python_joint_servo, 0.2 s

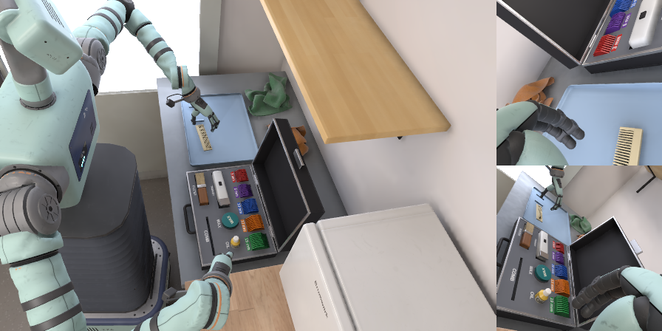R joints 25 54 6 110 129 -111 0, 420 -291 242, 3 10 -99, 35 93 11, 50, tips 13 8 105, 18 70 106, 3 71 105. L joints 11 88 -39 127 51 -41 55, 365 327 77, -1 -1 -100, -94 33 1, 59, tips 13 -4 105, 18 -75 105, 3 -75 105. Torso joints 289. Base. Camera 381 -592 1061, 11 60 -79, 99 -3 12
right.servo_j([0.433, 0.950, 0.100, 1.916, 2.256, -1.937, -0.007])
right.gripper.move(0.050)
right.move_thumb(0.013, 0.008, 0.105)
right.move_index(0.018, 0.070, 0.106)
right.move_middle(0.003, 0.071, 0.105)
left.servo_j([0.198, 1.535, -0.676, 2.217, 0.895, -0.715, 0.960])
left.gripper.move(0.059)
left.move_thumb(0.013, -0.004, 0.105)
left.move_index(0.018, -0.075, 0.105)
left.move_middle(0.003, -0.075, 0.105)
torso.move(0.289)
base.move(0.000, 0.000, 0.000)

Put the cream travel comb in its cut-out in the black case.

right.servo_j([0.433, 0.950, 0.100, 1.915, 2.256, -1.937, -0.007])
right.gripper.move(0.049)
right.move_thumb(0.012, 0.008, 0.105)
left.servo_j([0.143, 1.427, -0.590, 2.276, 0.787, -1.036, 1.372])
